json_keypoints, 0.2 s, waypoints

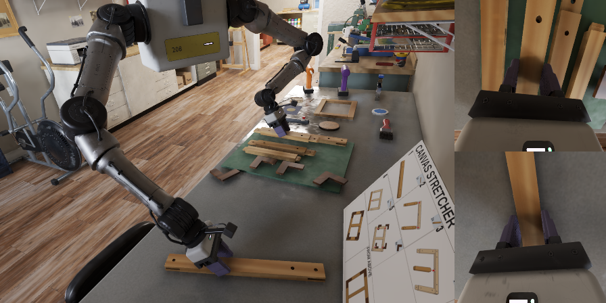R 602 -229 24, 35 43 -83, 77 -64 0, 39. L 192 335 65, 45 26 -86, 49 -87 0, 39. Camera 1041 -434 615, -76 42 -49, 52 85 -8
{"right": {"points": [560.2, -280.6, 124.3, 579.7, -210.4, 24.5, 625.1, -248.2, 24.3]}, "left": {"points": [138.0, 304.2, 167.9, 206.3, 309.2, 65.0, 177.5, 360.6, 65.2]}}

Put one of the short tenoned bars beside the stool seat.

{"right": {"points": [559.1, -281.3, 124.0, 593.9, -223.3, 24.3, 609.3, -236.2, 24.2]}, "left": {"points": [178.6, 186.3, 188.1, 240.9, 190.8, 85.1, 236.2, 210.4, 85.1]}}
